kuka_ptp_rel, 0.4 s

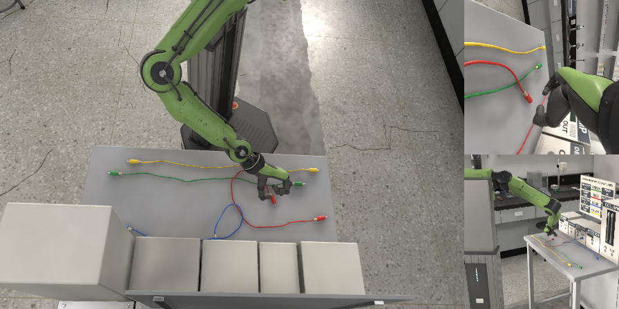R joints -39 60 98 -4 -1, 367 -465 37, 48 -48 -73, 68 73 -3, 14, tips 17 26 106, 17 68 107, 6 43 74, -10 40 66. Torso joints 807. Base. Camera 356 -887 1008, -16 44 -88, 87 49 9

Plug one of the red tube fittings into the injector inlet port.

PTP_REL {A1 0.45, A2 -1.12, A3 -1.00, A4 1.37, A5 -1.56}
GRIP(14.8)
